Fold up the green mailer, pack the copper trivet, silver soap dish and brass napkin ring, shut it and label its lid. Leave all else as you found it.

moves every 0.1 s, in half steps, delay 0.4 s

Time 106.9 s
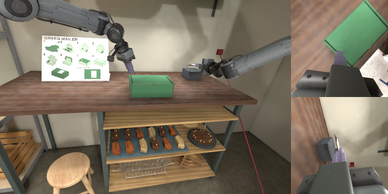C526 R588549486479512597497401511000e640493373 L484555440531590531569501428000e411486361

R419498426500502500500
R419500426498502500500
R418500424498502500500
R419498426
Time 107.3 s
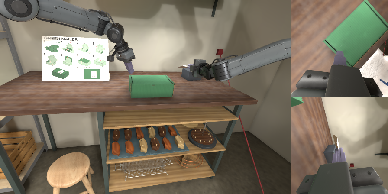C526 R570548470481512597497401512000e631496363 L484555440531590531569501428000e411486361

R417498426500502500500
R419498426
R419498426500502500500
R418500432498502500500
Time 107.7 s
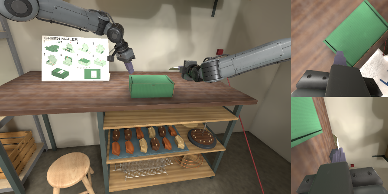C526 R552548453482513598497401513000e619498354 L484555440531590531569501428000e411486361

R417510463
R422522497
R449520520
R479516527
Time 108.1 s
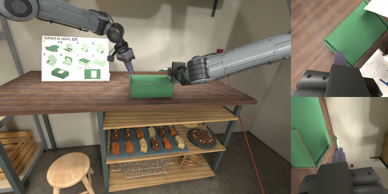C526 R534547436484513598497401513000e605497346 L484555440531590531569501428000e411486361

R497510517
hold
R500500500
hold
